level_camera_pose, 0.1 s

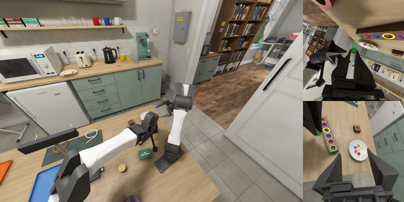R 52 534 537, -82 57 -4, -41 -54 73, 75. L 24 565 419, 25 55 79, -96 23 15, 15. Camera 658, 0 62 78, 100 0 0
R513634384418557496459446573075 L506641355525555579404523515015

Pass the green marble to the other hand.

L508646359529561574404522519010
